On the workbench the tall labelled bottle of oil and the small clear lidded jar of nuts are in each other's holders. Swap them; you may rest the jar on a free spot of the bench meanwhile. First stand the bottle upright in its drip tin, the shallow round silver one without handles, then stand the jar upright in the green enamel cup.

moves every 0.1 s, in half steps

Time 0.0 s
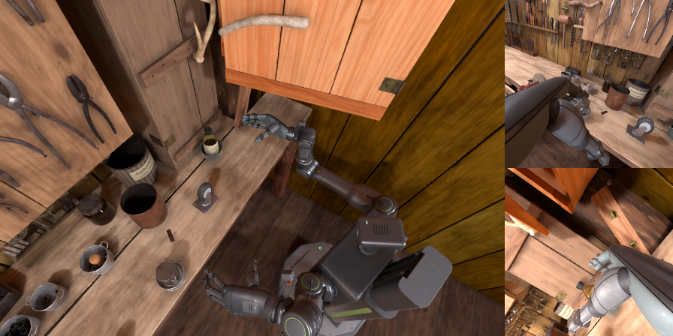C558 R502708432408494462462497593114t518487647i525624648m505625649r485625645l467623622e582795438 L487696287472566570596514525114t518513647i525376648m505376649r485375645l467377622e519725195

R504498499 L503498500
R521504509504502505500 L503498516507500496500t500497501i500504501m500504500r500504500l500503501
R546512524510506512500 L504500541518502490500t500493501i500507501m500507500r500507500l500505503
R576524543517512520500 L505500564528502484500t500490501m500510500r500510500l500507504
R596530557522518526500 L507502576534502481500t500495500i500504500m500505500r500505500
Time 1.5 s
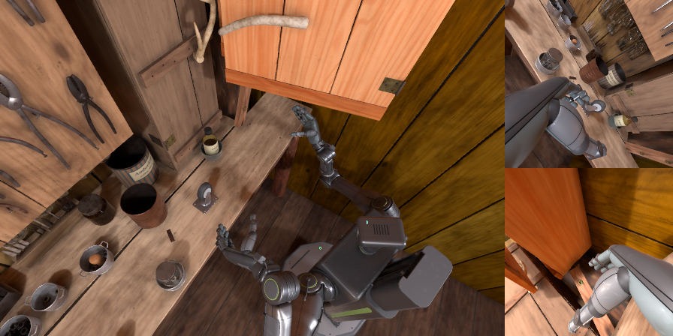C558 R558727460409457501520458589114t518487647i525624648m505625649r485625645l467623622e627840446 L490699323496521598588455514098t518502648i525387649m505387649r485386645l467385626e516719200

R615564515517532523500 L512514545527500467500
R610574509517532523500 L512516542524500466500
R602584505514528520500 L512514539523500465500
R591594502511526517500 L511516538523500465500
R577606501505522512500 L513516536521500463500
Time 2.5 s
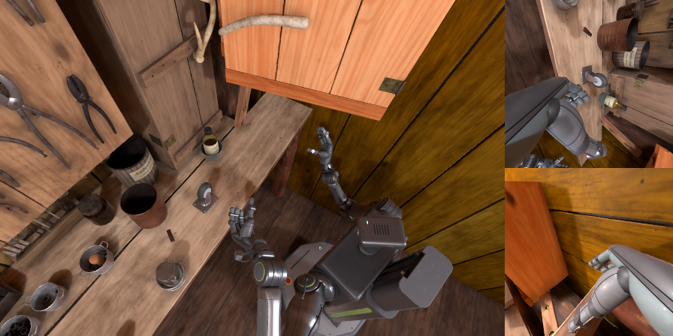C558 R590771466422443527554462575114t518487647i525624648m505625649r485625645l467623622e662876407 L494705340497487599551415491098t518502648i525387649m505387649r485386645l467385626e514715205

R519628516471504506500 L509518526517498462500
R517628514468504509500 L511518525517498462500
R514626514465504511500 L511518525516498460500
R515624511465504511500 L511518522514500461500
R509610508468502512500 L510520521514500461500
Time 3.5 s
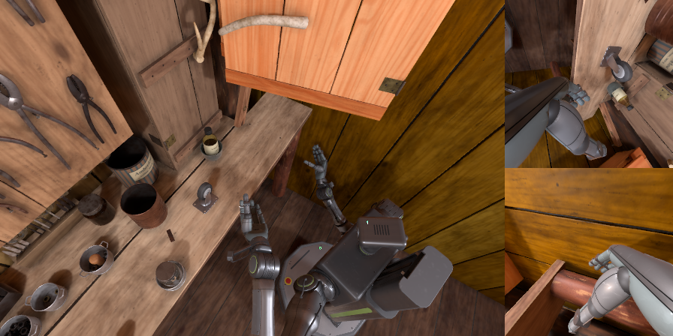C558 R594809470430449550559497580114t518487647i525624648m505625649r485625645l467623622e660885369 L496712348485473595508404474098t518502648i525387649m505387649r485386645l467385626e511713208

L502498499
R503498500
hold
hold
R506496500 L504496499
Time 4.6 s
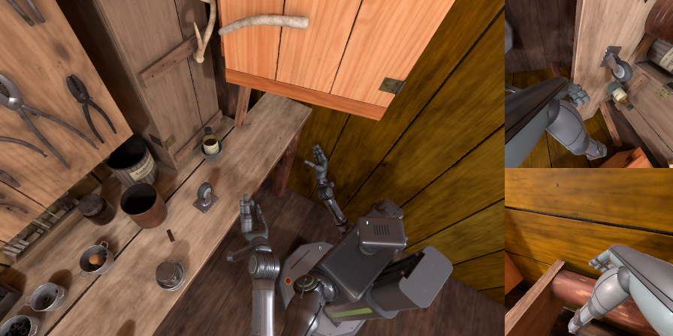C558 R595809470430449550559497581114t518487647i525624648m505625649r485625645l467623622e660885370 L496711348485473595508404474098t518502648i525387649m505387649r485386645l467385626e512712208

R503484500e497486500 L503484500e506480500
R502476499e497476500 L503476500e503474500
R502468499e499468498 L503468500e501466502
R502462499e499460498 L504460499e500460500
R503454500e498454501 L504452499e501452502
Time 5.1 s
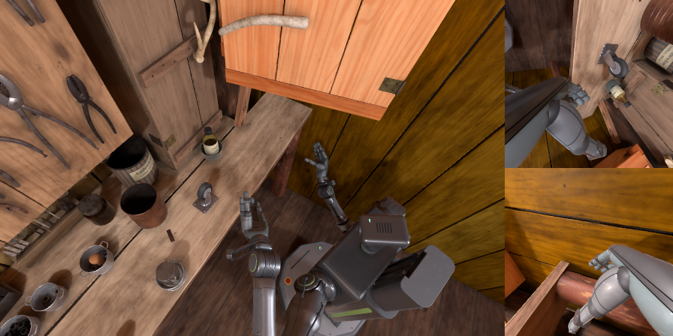C558 R595803470430449550559497581114t518487647i525624648m505625649r485625645l467623622e660880370 L496705348485473595508404474098t518502648i525387649m505387649r485386645l467385626e512707208

R503446500e498450504 L504446499e506446500
R503440500e496448508 L503438500e514438501
R503438500e496448508 L503438500e514438501
R503442500e498448504 L503442500e507444502
R503444500e497448503 L504444499e503446500
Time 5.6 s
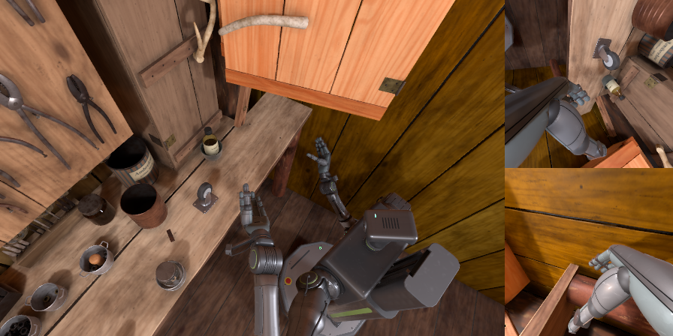C558 R595790470430449550559497581114t518487647i525624648m505625649r485625645l467623622e660869371 L496693348485473595508404474098t518502648i525387649m505387649r485386645l467385626e514694208

R502448499e497448500 L503446497e500448500
R503448500e497448500 L503446497e501448502
R503448500e498450501 L504446499e501448502
R503450500e500450500 L503450500e500448500
R503452500e499450498 L503452500e498450501
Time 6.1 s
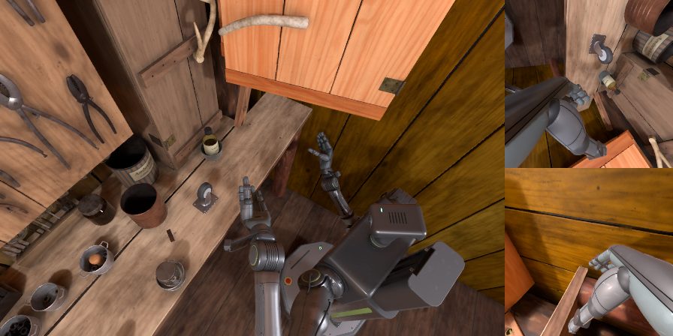C558 R595779470430449550559497581114t518487647i525624648m505625649r485625645l467623622e660858371 L496682348485473595508404474098t518502648i525387649m505387649r485386645l467385626e515683208

R503450500e499450498 L503450500e500448500
R502448499e499448498 L504448499e500448500
R502444499e498448501 L504444499e503446500
R503446500e498448501 L504446499e501448502
R503448500e500448500 L504448499e500448500
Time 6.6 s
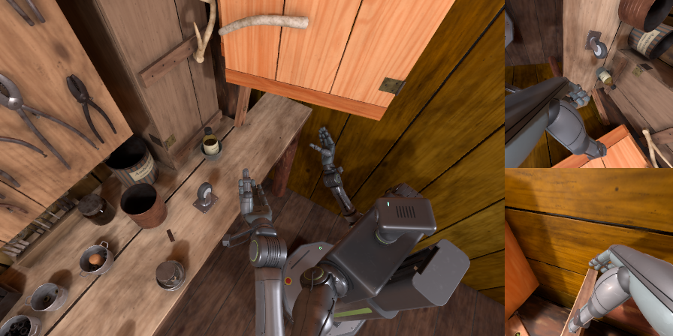C558 R594768470430449550559497581114t518487647i525624648m505625649r485625645l467623622e660847371 L496670348485473595508404474098t518502648i525387649m505387649r485386645l467385626e515672208

R503450500e499448498 L503450500e497450500
R503450500e500448497 L504450499e497450500
R503446500e498448501 L503444497e501446502
R503446500e498448501 L503444497e503446500
R503448500e498448501 L503446500e503446500
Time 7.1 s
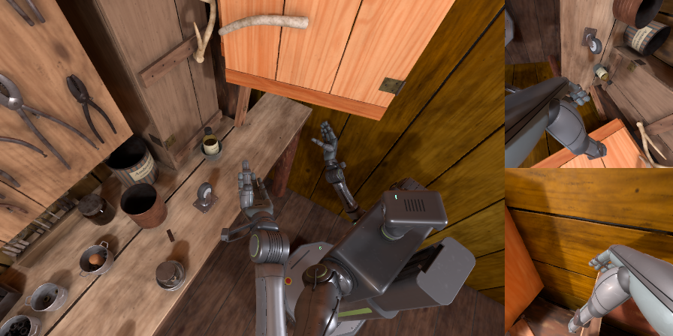C558 R594757470430449550559497581114t518487647i525624648m505625649r485625645l467623622e660836371 L496659348485473595508404474098t518502648i525387649m505387649r485386645l467385626e514661208

R504450499e499450498 L503450500e501448502
R503450500e499450498 L503450500e501448502
R503450500e499450498 L504448499e500450500
R503450500e499448498 L504448499e497450500
R502448499e499448498 L504446499e500448500
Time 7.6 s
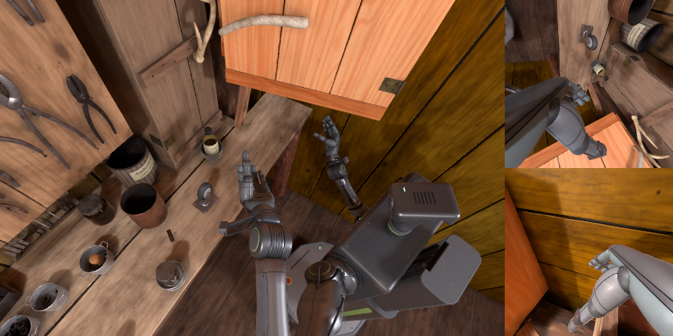C558 R594746470430449550559497580114t518487647i525624648m505625649r485625645l467623622e660825371 L496649348485473595508404474098t518502648i525387649m505387649r485386645l467385626e514650208

R503448497e499448498 L504448499e498448501
R503446500e498448501 L504446499e501446502
R504446499e498448501 L504446499e501446502
R503446500e498448501 L504446499e503446500
R503446500e498448501 L504446499e501446502
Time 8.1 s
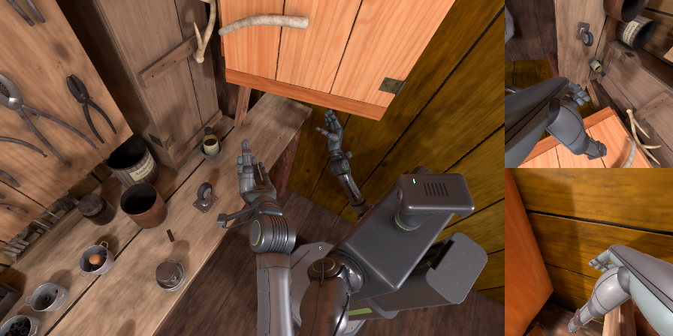C558 R594735470430449550559497581114t518487647i525624648m505625649r485625645l467623622e660813371 L496637348485473595508404474098t518502648i525387649m505387649r485386645l467385626e515639208

R503448500e500448500 L504448499e498448501
R503446500e500448500 L504446499e500446500
R504448499e500448500 L504446499e500446500
R504448499e499448498 L503446497e501446502
R504450499e499450498 L504448499e498450501
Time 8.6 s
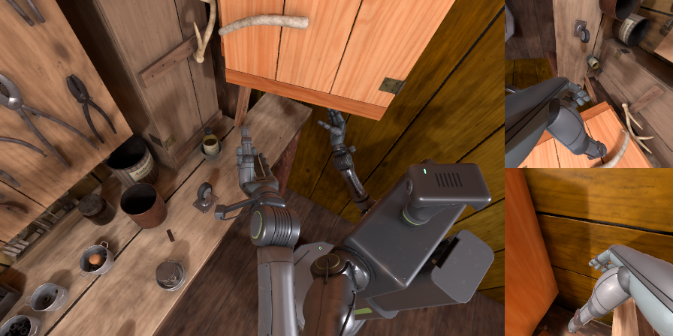C558 R595724470430449550559497581114t518487647i525624648m505625649r485625645l467623622e660802371 L496626348485473595508404474098t518502648i525387649m505387649r485386645l467385626e515628208

R503450500e497450500 L504450499e498450501
R503450500e498450501 L503450500e498450501
R503450500e498450501 L503450500e498448501
R503452500e499450498 L503452500e496452501
R503458500e500450494 L504458499e489458499
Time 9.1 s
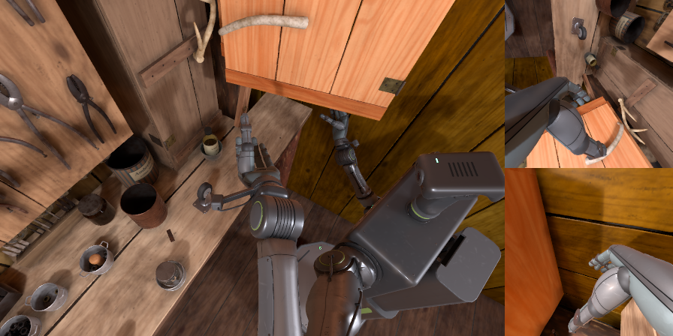C558 R594713470430449550559497581114t518487647i525624648m505625649r485625645l467623622e660791371 L496616348485473595508404474098t518502648i525387649m505387649r485386645l467385626e514617208

R503466500e501456492 L504466499e487466500
R504474499e500468494 L503474497e492474499
R503484500e499480498 L503482497e497482500
R503490500
hold
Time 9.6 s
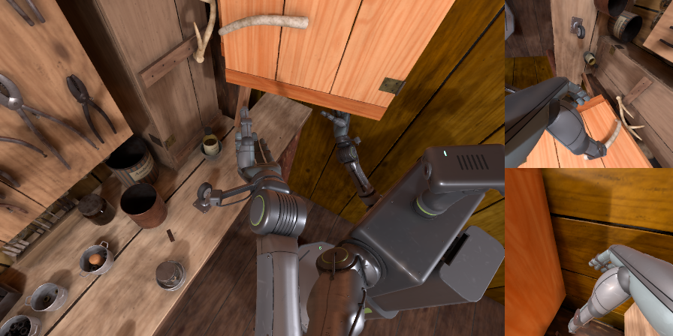C558 R594709470430449550559497581114t518487647i525624648m505625649r485625645l467623622e660785370 L496612348485473595508404474098t518502648i525387649m505387649r485386645l467385626e512612208

hold
hold
L504496499
R504488499e499490498 L504486499e507484502
R504474499e499474498 L504472499e506468500
R504454499e497458500 L504454499e507452502
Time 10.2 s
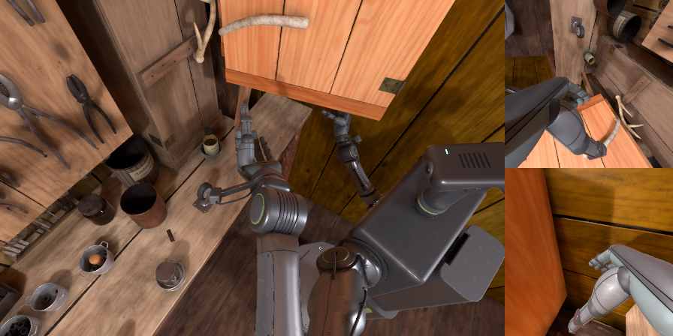C558 R594706470430449550559497581114t518487647i525624648m505625649r485625645l467623622e660783370 L495609348485473595508404474098t518502648i525387649m505387649r485386645l467385626e512611208

R503440500e497450505 L504440499e514438501
R503436500e496448508 L504434499e517434501
R503440500e497448505 L504440499e511438501
R504448499e498448501 L506446500e503446500
R504448499e499450498 L504450499e500448500
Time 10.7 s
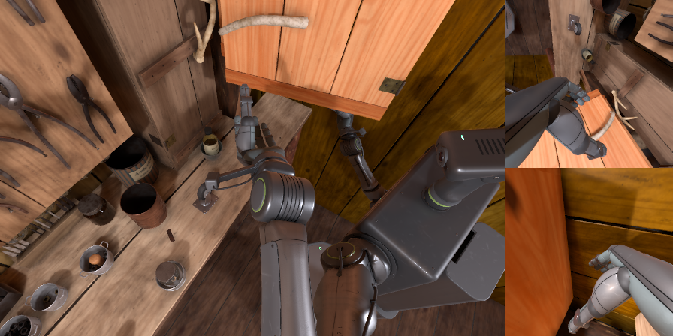C558 R594694470430449550559497581114t518487647i525624648m505625649r485625645l467623622e660772371 L496596348485473595508404474098t518502648i525387649m505387649r485386645l467385626e514598208

R504450499e499450498 L504450499e498450501
R503448500e498450501 L504448499e500448500
R503452500e499448498 L504452499e496452501
R503464500e501452492 L504462499e484462500
R504480499 L504478499e486478502
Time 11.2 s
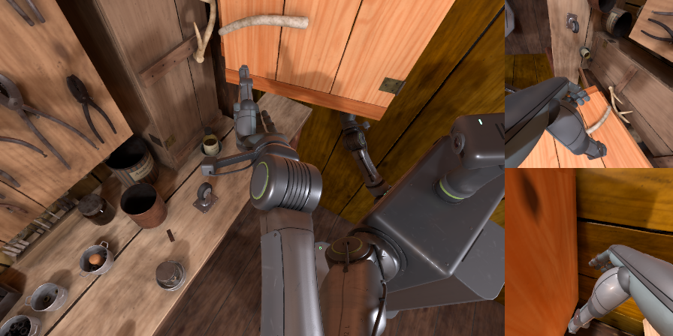C558 R594684470430449550559497581114t518487647i525624648m505625649r485625645l467623622e660762370 L496587348485473595508404474098t518502648i525387649m505387649r485386645l467385626e513588208

hold
hold
hold
hold
hold
L504498499500500497500
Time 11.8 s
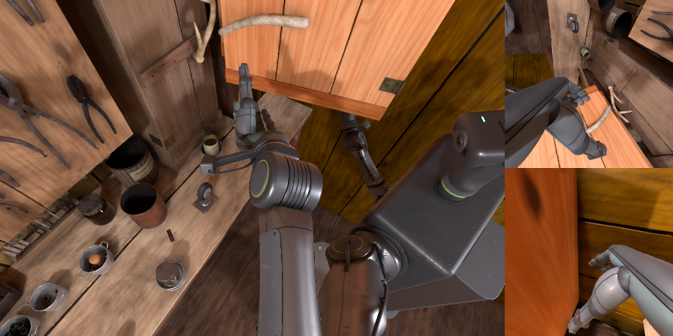C558 R595684470430449550559497581114t518487647i525624648m505625649r485625645l467623622e660760370 L496586348485473595508404474098t518502648i525387649m505387649r485386645l467385626e512587208

L503502503504500492500
L502506509505502485500
L500510516508502475500
L498512520513504466500
L495516522515504456500
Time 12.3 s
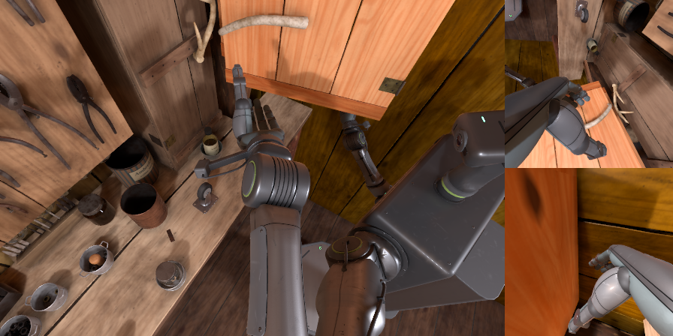C558 R595684470430449550559497581114t518487647i525624648m505625649r485625645l467623622e660760370 L495588351482470594492406468098t518502648i525387649m505387649r485386645l467385626e510587210

L492522525518506448500
L485524526521506438500
L481528527523504428500
L475530526524504420500
L470534526526502413500
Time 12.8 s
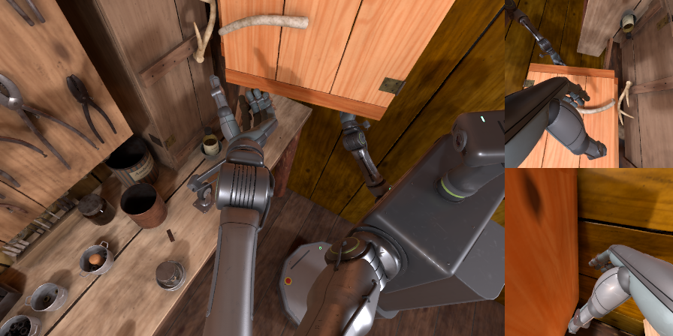C558 R594684470430449550559497581114t518487647i525624648m505625649r485625645l467623622e660760370 L489594356468467589447429454098t518502648i525387649m505387649r485386645l467385626e496596213

L460536524526500404500
L450540519527498399500
L438546513528496394500
L429554506530494390500e439594512
L419564501532490386500e447600508
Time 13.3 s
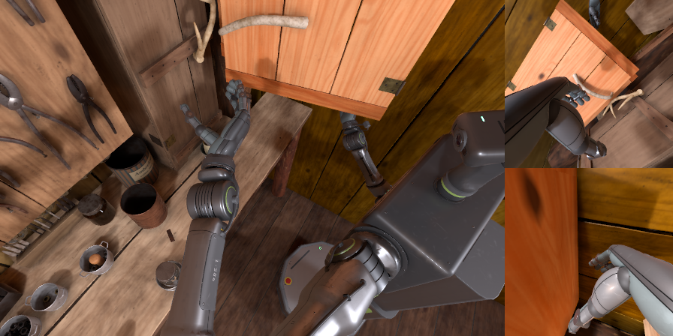C558 R594684470430449550559497581114t518487647i525624648m505625649r485625645l467623622e661760370 L474605360445483582417498444098t518502648i525387649m505387649r485386645l467385626e482612217

L411572491532488386500e456602504
L406582482535484386500e465608499
L403594475535482386500
L402606465535478389500
L401614455534476392500
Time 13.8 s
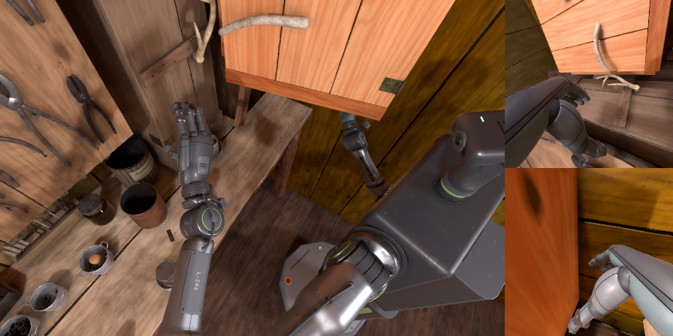C558 R594684470430449550559497581114t518487647i525624648m505625649r485625645l467623622e661760370 L452627355434516574457573446098t518502648i525387649m505387649r485386645l467385626e474636216

L405622447535472396500
L414628439535468402500
L423634434533466409500
L432634429531466416500
L443632427530466424500
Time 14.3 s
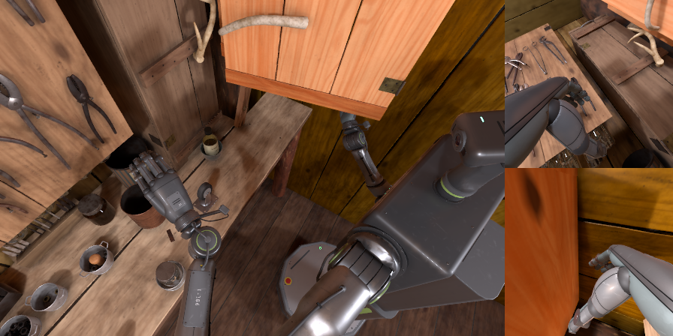C558 R594684470430449550559497581114t518487647i525624648m505625649r485625645l467623622e661760370 L434657342440542568529591469098t518502648i525387649m505387649r485386645l467385626e476658212

L455626425527466433500
L466618429523466441500
L476606434518468448500
L484592440516472455500
L491576450514476464500
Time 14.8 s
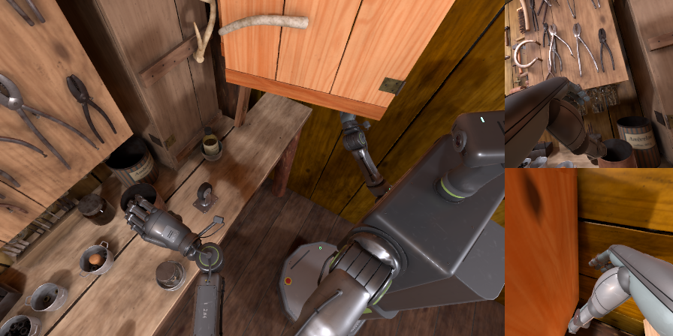C558 R594684470430449550559497581114t518487647i525624648m505625649r485625645l467623622e661760370 L427682327445555563568573496098t518502648i525387649m505387649r485386645l467385626e483673207

L496560459511480472500
L498542470507486481500
L500524482504490489500
hold
L503500497499498498500
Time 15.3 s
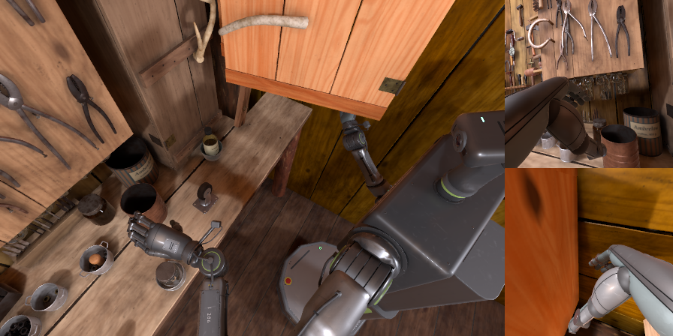C558 R594684470430449550559497581114t518487647i525624648m505625649r485625645l467623622e661760370 L427690322446558561576565506098t518502648i525387649m505387649r485386645l467385626e486679205

hold
hold
hold
L510512478500494494500
L515526459501486489500
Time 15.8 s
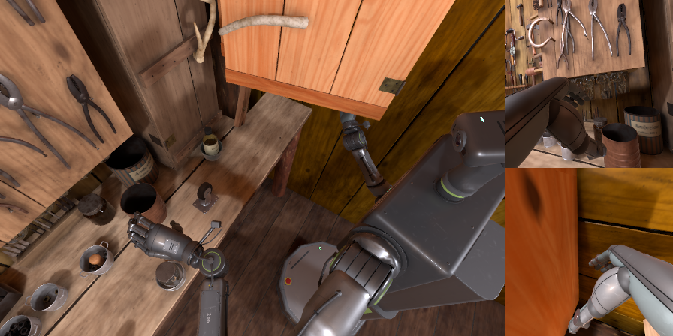C558 R594684470430449550559497581114t518487647i525624648m505625649r485625645l467623622e661760370 L427691320446559560577563507098t518502648i525387649m505387649r485386645l467385626e486677205

L517534449503478482500
L517532452502472477500
L515530456501468473500
L514528461502468472500
L513528463502466472500
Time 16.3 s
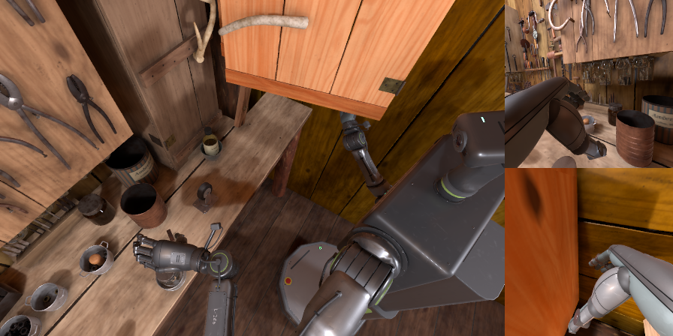C558 R594684470430449550559497581114t518487647i525624648m505625649r485625645l467623622e661760370 L430699310446567550584549525098t518502648i525387649m505387649r485386645l467385626e487678204

L513526463502466472500
L513526460501466470500
L513528460501468470500
L513528460501468473500
L512528461501468473500
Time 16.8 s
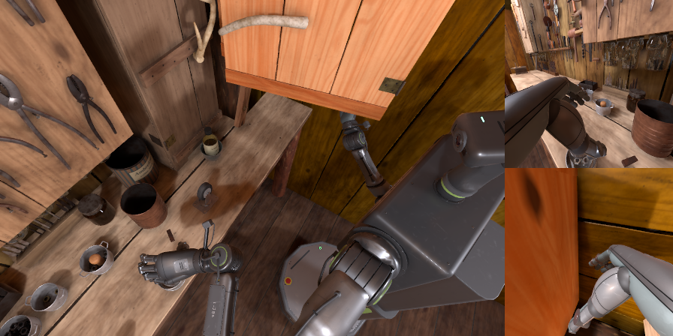C558 R594684470430449550559497581114t518487647i525624648m505625649r485625645l467623622e661760370 L432706301450577539583530547098t518502648i525387649m505387649r485386645l467385626e485681207

L510528463501466473500
L509530461501466470500
L509536458502468472500
L509540455502470475500
L505546459500478482500
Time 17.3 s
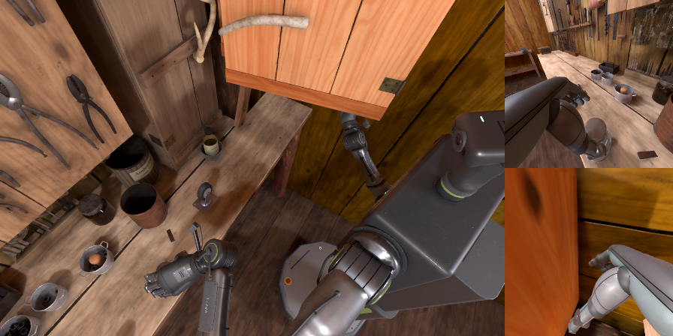C558 R594684470430449550559497581114t518487647i525624648m505625649r485625645l467623622e661760370 L434715291458586529573513567098t518502648i525387649m505387649r485386645l467385626e483682210

L501546467
L500534479499494496500
hold
hold
hold
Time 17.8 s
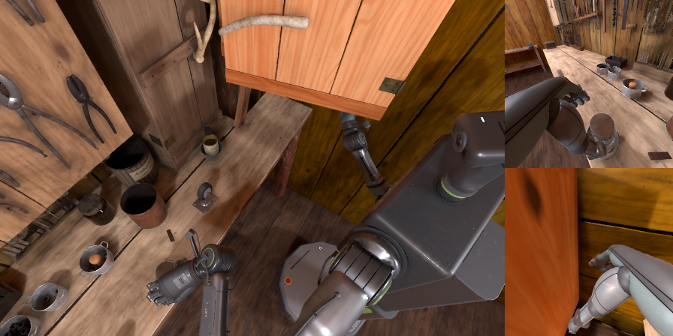C558 R594684470430449550559497581114t518487647i525624648m505625649r485625645l467623622e661760370 L434721288460587527571511570098t518502648i525387649m505387649r485386645l467385626e485685208

hold
L494518508t500497500i500502500m500502500r500502500l500506503
L483538514t500493500i500505500m500505500r500505500
L477556519i500505500r500505500
L477556519t500495500i500505500m500505500r500505500
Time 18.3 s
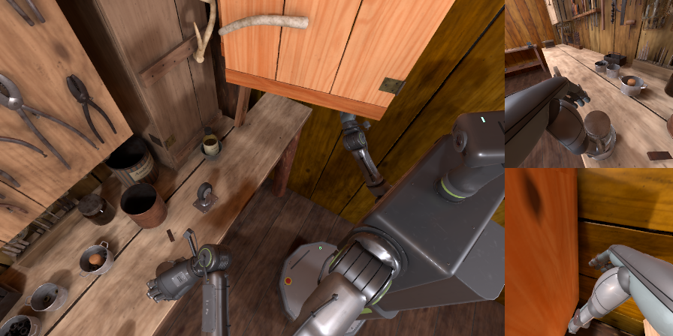C558 R594684470430449550559497581114t518487647i525624648m505625649r485625645l467623622e661760370 L430727290460588527571510569087t518496648i525391649m505391649r485390645l467391629e488695211

L481548518500500500500t500495500i500502500m500501500r500504500
L488534513t500487501i500506501m500503500
L494518508t500499500i500501500m500501500
Lt500503500i500501500m500502500
hold
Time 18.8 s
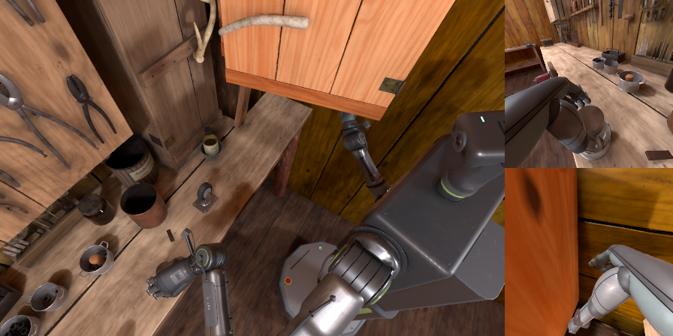C558 R594684470430449550559497581114t518487647i525624648m505625649r485625645l467623622e661760370 L428734293461588527571510569080t518492648i525395649m505394649r485394645l467391629e491707216

Lt500498500i500501500m500502500r500502500l500502501
Lt500493500i500504500m500505500r500505500l500505501
Lt500489500i500508500m500508500r500508500l500508501
Lt500489500i500510500m500510500r500510500l500510500
Lt500496500i500511500m500511500r500511500l500510500
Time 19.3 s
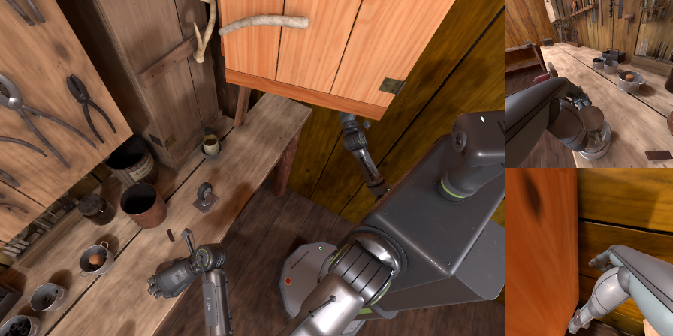C558 R594684470430449550559497581114t518487647i525624648m505625649r485625645l467623622e661760370 L428734292461588527571510569061t518482648i525403649m505404649r485403645l467402630e492707216

Lt500502500i500505500m500505500r500505500l500503500
Lt500495500m500501500r500504500l500503500
Lt501476496i500508499m500502499
Lt503460491i500516497m500506498
Lt503459489i499520496m500510497
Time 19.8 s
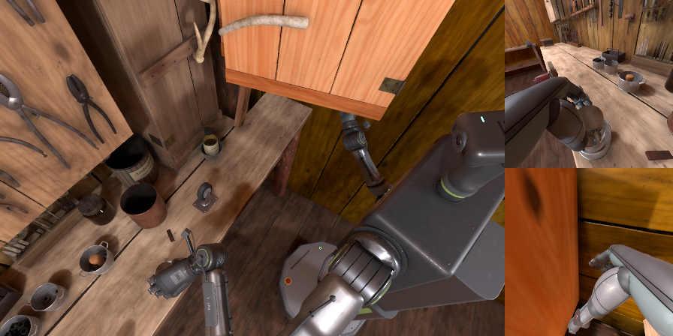C558 R594684470430449550559497581114t518487647i525624648m505625649r485625645l467623622e661760370 L428734292461588527571510569057t518479648i526405649m505404649r485409645l467407630e492707216

Lt503463490i499523496m500515497r500501500l500501500
Lt503467491r500504500l500503500
Lt502470493i499521497m501514498
Lt502474494i499518497m501512498
Lt501477496i499516498m501510499
Lt501481496i499513498m501509498
L503494500t501479496i499515498m501510498
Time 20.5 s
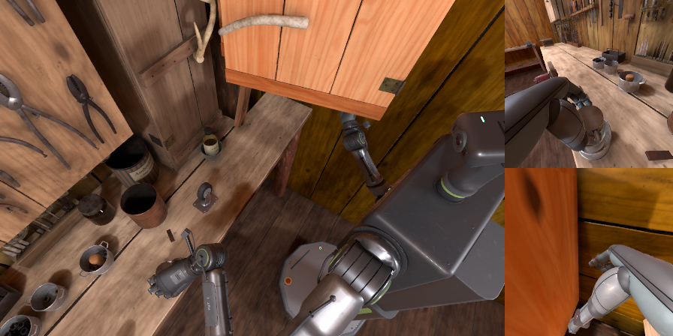C558 R594684470430449550559497581114t518487647i525624648m505625649r485625645l467623622e661760370 L428734292461588527571510569057t518480648i525405649m505405649r485412645l467410630e492707216

L503472500t503465491i499521496m501513497
L503442500t503460488i499524495m501514497
L506410508500508500500t504458488i499525496m500515497l500501500
L513394518500514500500r500501500l500502500
L522414539497528500500m501516497
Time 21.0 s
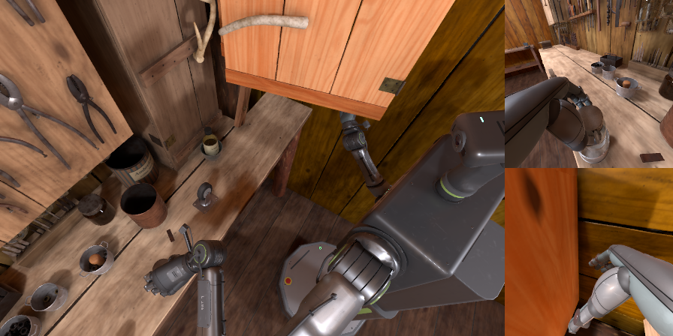C558 R594684470430449550559497581114t518487647i525624648m505625649r485625645l467623622e661760370 L428722294462588529574510567056t518479648i525406649m504405649r485412645l467410630e484693214

L531448555497536500500
L534484565499544498500i499525495r500506499
L533500569499546498500
L533508569499548498500
L533510569499548498500t503458487r500501500
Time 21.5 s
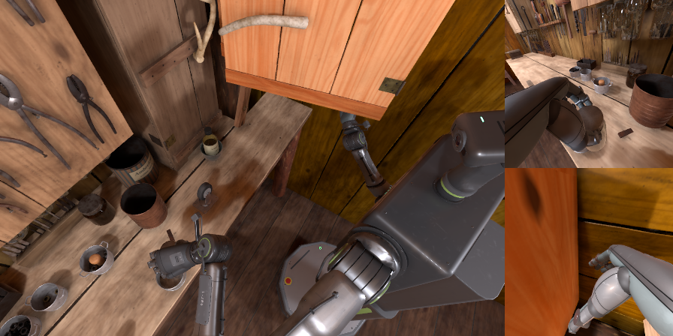C558 R594684470430449550559497581114t518487647i525624648m505625649r485625645l467623622e661760370 L434717308473589537590510541056t519480648i525406650m505406649r485415645l467411630e482690215

L534510571499548498500
L534510571499546498500
L534510571499546498500
L534512571500546500500
L535520572500544500500
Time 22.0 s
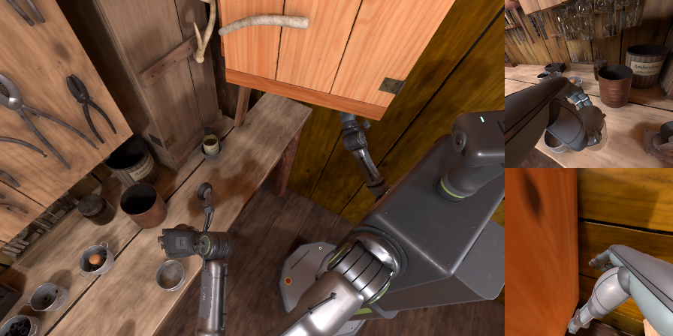C558 R594684470430449550559497581114t518487647i525624648m505625649r485625645l467623622e661760370 L441720323488590543599510508056t519479648i525406650m505405650r485414645l467411630e483698220

L535532572500540500500
L529544559500528500500
L522550542500516500500
L512536521
L508518506500502500500
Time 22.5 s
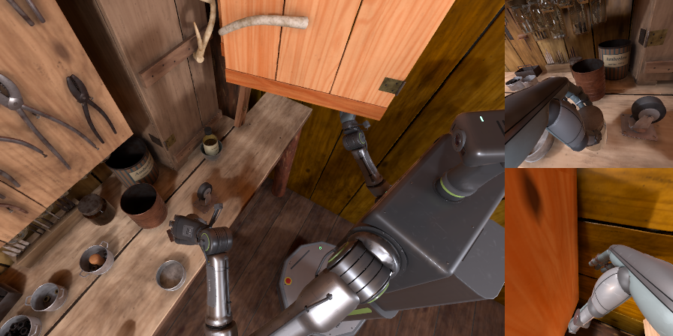C558 R594684470430449550559497581114t518487647i525624648m505625649r485625645l467623622e661760370 L447729335497590544599509488056t519479648i525406650m505405650r485414645l467411630e489716229

hold
hold
hold
L503508500497500500500
L503518500496500501500
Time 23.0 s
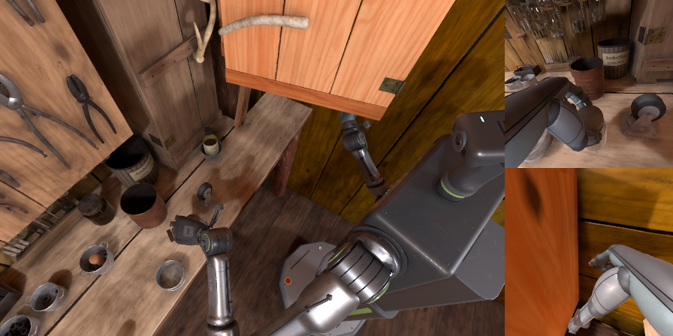C558 R594684470430449550559497581114t518487647i525624648m505625649r485625645l467623622e661760370 L447731335497590543599509488056t519479648i525406650m505405650r485414645l467411630e490717229

L503524500
L503520500
L504510499
L504502499
L504498499
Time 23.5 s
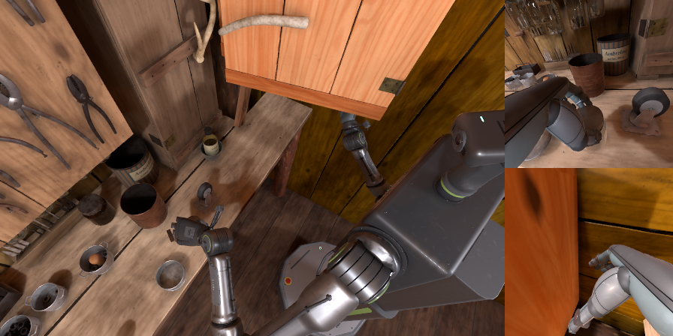C558 R594684470430449550559497581114t518487647i525624648m505625649r485625645l467623622e661760370 L447735335497591542599509487056t519479648i525406650m505405650r485414645l467411630e493721231

hold
Lt502459488m501516496r501502499
L503500500t501468492i499519497m501512497
Lt500489498i500506499m500504499r500501500
Lt500501500i500499500m500499500r499500500
Lr499499500l500499500
Li500499500m500499500r500498500l500498500
Lt500499500m500499500
Lt500502500i500497500m500497500r500496500l500496500
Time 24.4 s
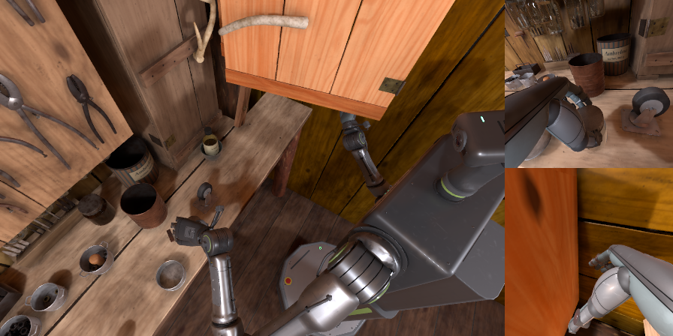C558 R594684470430449550559497581114t518487647i525624648m505625649r485625645l467623622e661760370 L447735335497591542599509488061t519482648i526404649m505403649r485412645l467410630e493721231

Lt500507500i500494500m500494500r500492500l500492500
Lt499511500i499492500m500493500r500487500l500491500
Lt499507500i499496500m500496500r500490500
L503490497t499502500m500499500l500495500
L506466492t500502500i500497500m500497500r500495500l501496500
